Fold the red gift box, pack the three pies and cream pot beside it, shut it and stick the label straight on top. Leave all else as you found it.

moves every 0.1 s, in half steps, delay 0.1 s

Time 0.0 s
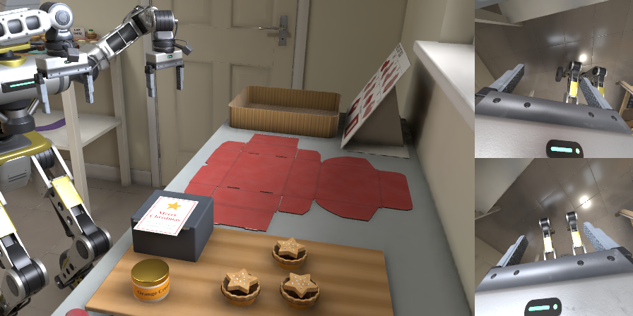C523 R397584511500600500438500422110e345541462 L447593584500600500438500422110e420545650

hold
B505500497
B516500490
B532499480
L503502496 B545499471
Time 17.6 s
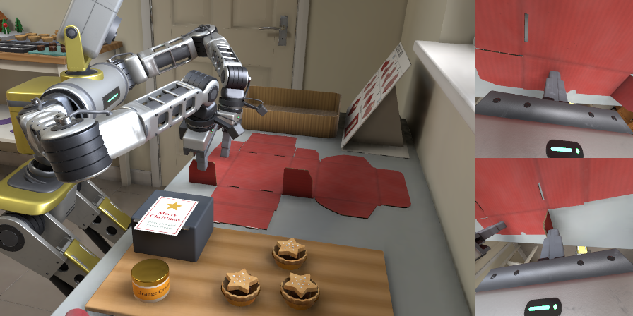C523 R485609481500593538478537410000e445567402 L495621524489599489477487404000e479554597

R516532557517500494500
R513542546508500497500
R510540532e522508515
R506534517502500500500
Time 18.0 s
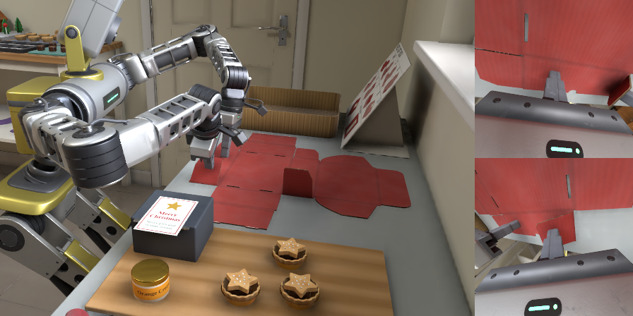C523 R487616492503588547479546414000e450571405 L495621524489599489477487404000e479554597

R503522508
R502510502500500500500
R499486492494500501500
R497466481487500504500 L502510498
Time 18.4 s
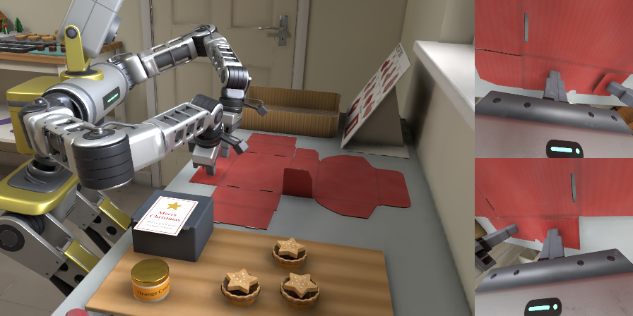C523 R488619494503588547479546414000e451571405 L495621524489599489477487404000e479554597

R491450462479500505500 L528498504500500500500
R496450447473500506500 L561486513501500496500
R532466444471502504500 L585488525501500492500e503502496
R572484450474502498500 L594494532499500490500e503504496
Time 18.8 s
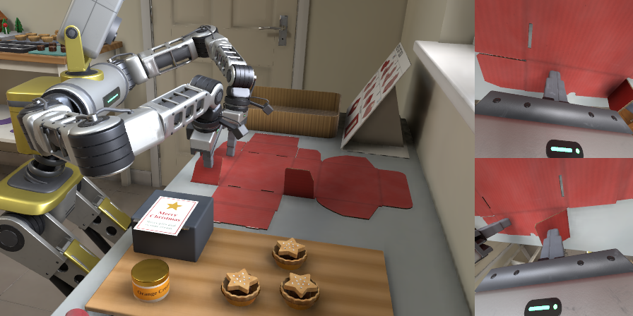C523 R487610485500595532477531408000e451564407 L504620526491599489476487404000e479554596

R596504466479502495500 L598502537501498490500e505510495
R601516485483502493500 L597504539501498490500e510514489
R603524499489502492500 L597502539501500490500
R604530507491502491500 L597502539501500490500
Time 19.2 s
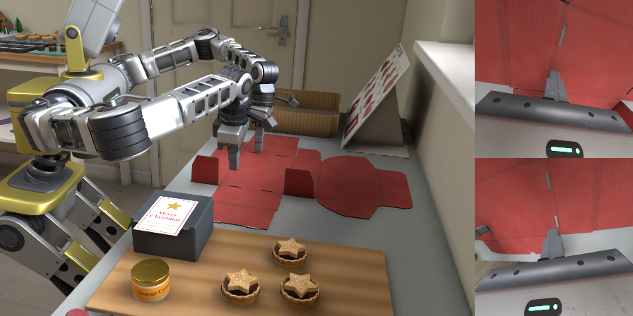C523 R507610479503598518477518404000e460563416 L525620534498599490476490403000e481557594

R605532511494502489500 L598504537504498488500
R603530513494502489500e545508567 L598504537502498488500
R603530513496502489500 L600502537502500488500
R597528512495502491500 L592500534501500490500
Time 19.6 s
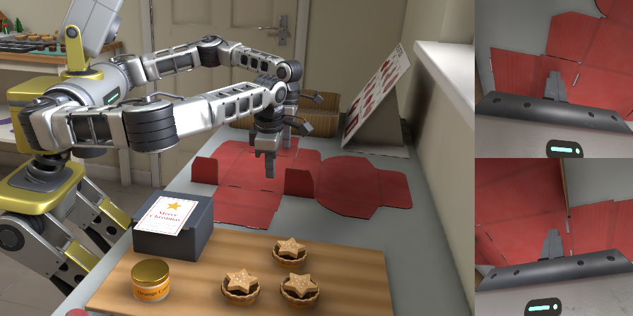C523 R529616481510599513476515404000e469565431 L545620542505600491476493403000e484563587

R561520509497500493500 L558500521
L521500507501500496500
hold
hold
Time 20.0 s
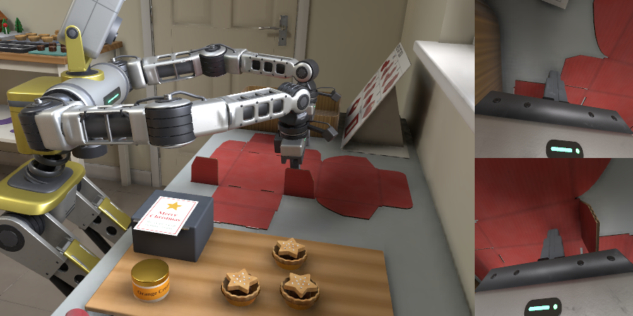C523 R540620483513599511477514404000e472567437 L556620546509599492476494403000e486566581

R506504501500502500500 L508502501
R510506501500504500500 L514502500500502500500
R508516503 L510510497
R504522501 L505514497
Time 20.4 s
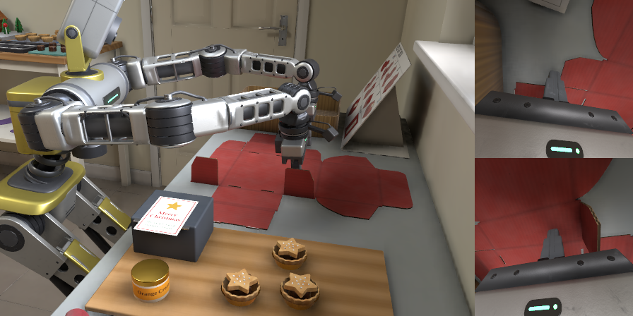C523 R541620483513599511475514404000e473568438 L557621546509599492475494403000e486567578

R500516500 L499510494
R500514500 L497504490
L498504488
L498502488
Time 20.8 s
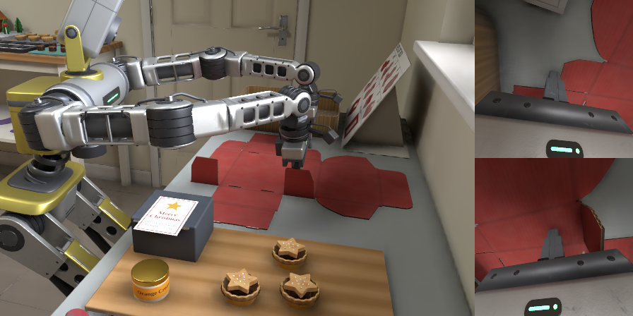C523 R541621483514598511475514404000e473568438 L557622545509599492475495403000e486568578

L499500492
L499494494
L499482492496502501500e499488496
L498470488492502503500e497482495
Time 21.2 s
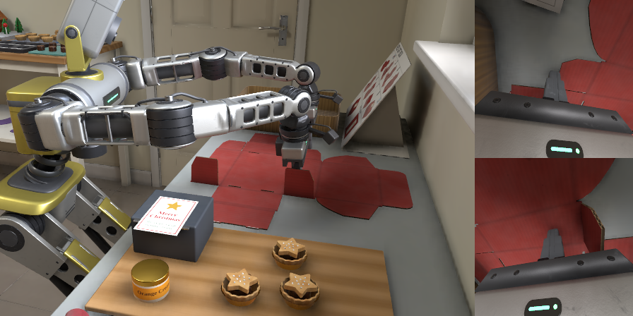C523 R541621483514598511475514404000e473568438 L557621544509599492475495403000e486567577

L495460477485500504500
L493458465479500505500
L487462450473502508500
L483468437471502508500
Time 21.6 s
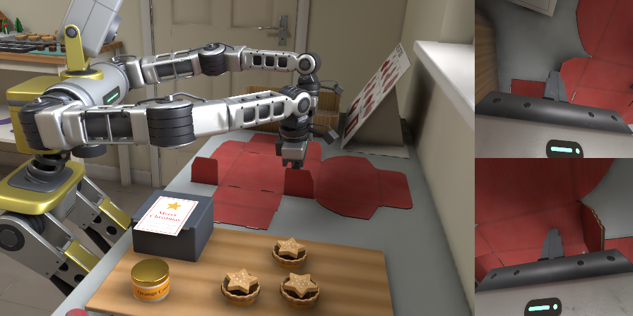C523 R541621483514598511475514404000e473568438 L556612541507598482476484404000e486564577

L481482424470502510500
L481498420473502508500
L484506431473500508500
L483518435477500507500
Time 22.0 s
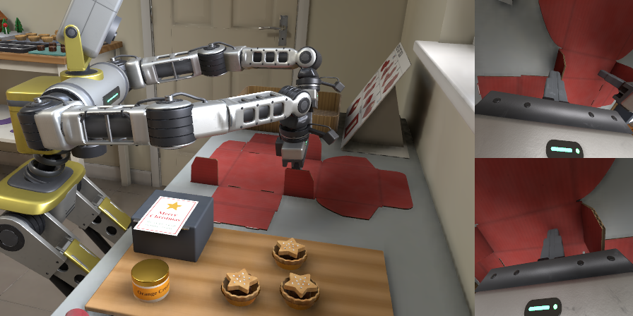C523 R541621483514598511475514404000e473568438 L552609526501592462476463410000e486566575

L486534443483500504500
L489542452492500503500
L492542469e499514494
L497534481
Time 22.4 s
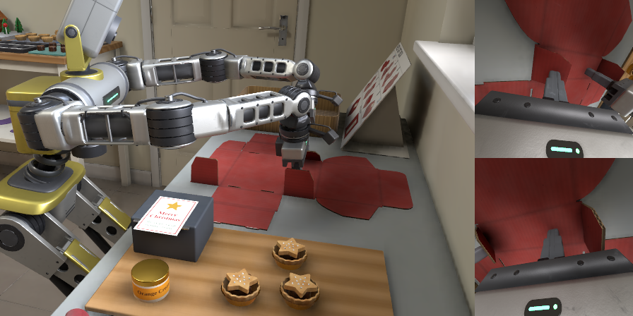C523 R541621483514598511475514404000e473568438 L549616515498588453478453414000e487571574

L499522492
hold
L503488507504500499500
R495510505 L505468519510500497500
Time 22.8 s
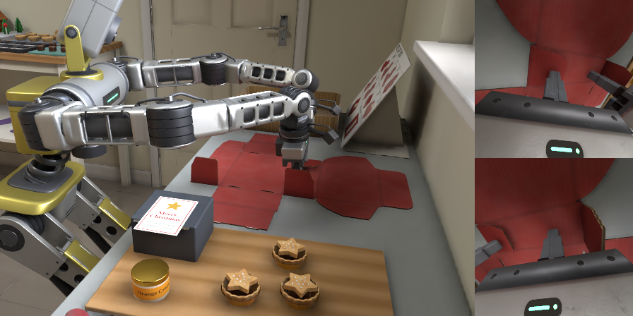C523 R541621483514598511475514404000e473568438 L549619513498588453477454414000e487571574

R470498512502500502500 L513452538521500495500
R439486519501498506500 L510450554527500492500
R422486521501498506500 L485462564527500496500
R418490522503500508500 L453482572524500501500e487456577
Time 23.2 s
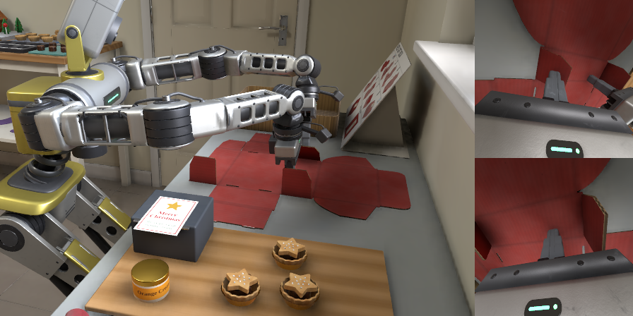C523 R533620486511599511475514404000e470566432 L550609522502594467476469408000e485563576

R410500523503500510500 L434500575520502503500e478458598
R403500524503498510500 L423510574518502505500e474470597
R399500526504498511500 L415518572517502507500e471482591
R399502528504498513500 L413528568515502508500e468490582
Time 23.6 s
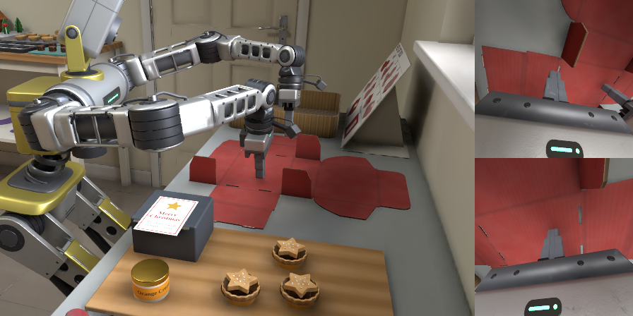C523 R513619491505599513475514404000e466564425 L536610538500598482476482405000e480556597

R399502528504498513500e486490482 L412532564513502510500
R399500528502498512500 L412534564513502510500
R424500519501498508500 L412534564513502508500
R466500509501500504500 L414534564513502508500
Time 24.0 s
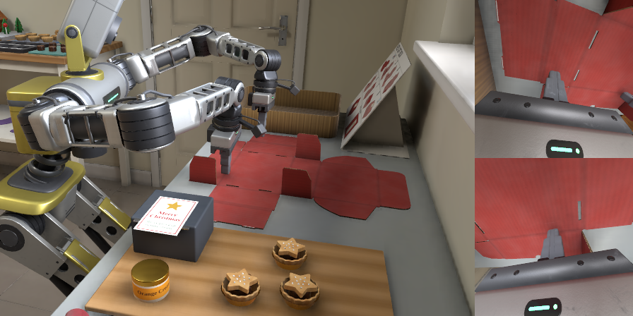C523 R492620496496599515475514404000e464563422 L517616552494599492475490404000e472556612

R493500503502500502500 L436524547509500507500
L471510520
L493502503502500502500
hold
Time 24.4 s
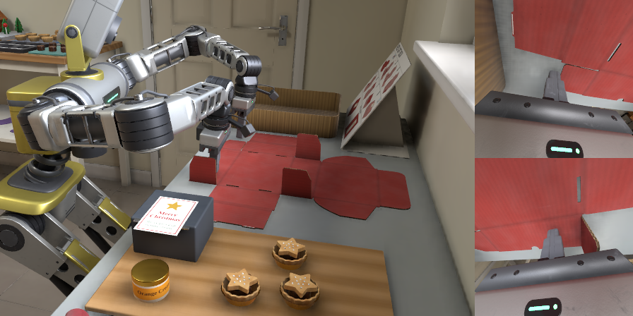C523 R490620497495599516475514404000e464563422 L506620560491600497475494403000e468557618

hold
R498508502500502500500 L500506500500502500500
R495522505 L500514502500504500500
R495522507500502500500 L500514500
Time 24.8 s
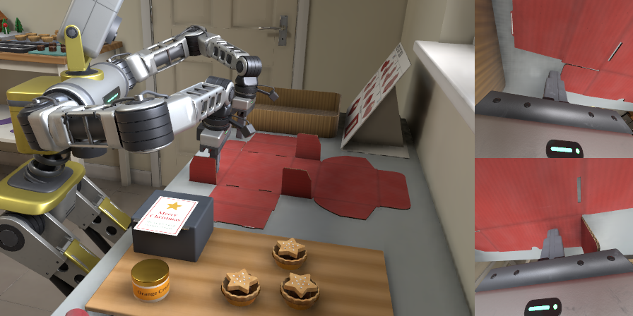C523 R489621497495599516474514404000e464564422 L506621560490599497474495404000e468558618

R495512505 L499506494
R495512503 L498504488
L498504486
L497500490
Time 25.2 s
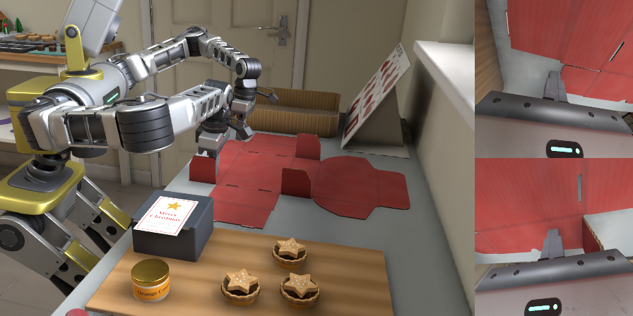C523 R489622498496599516473514405000e464564422 L506622559490600498473495404000e469557617

L499498492
L497486492496500501500
L498472488492500503500e494488501
L495462479485502504500
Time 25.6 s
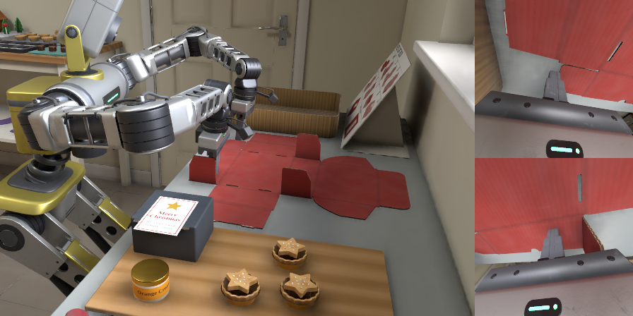C523 R489622498496599515473514405000e464564422 L506620558490599497474495404000e468556618

R498512502 L492458471479502505500
L488460456475500506500
L486464443471500508500
L482476429468500510500
